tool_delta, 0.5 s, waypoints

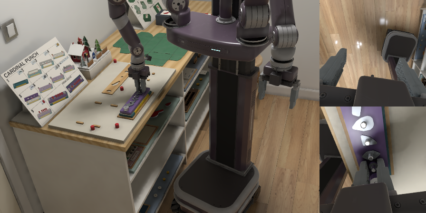R -166 979 1599, 0 100 0, -92 0 38, 18. L 334 708 1037, 0 100 0, -80 0 60, 94. Base. Camera 1048, -4 56 83, 100 7 0

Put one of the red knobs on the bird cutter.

R486554472500500501516 L500499500500500500500 B500500500
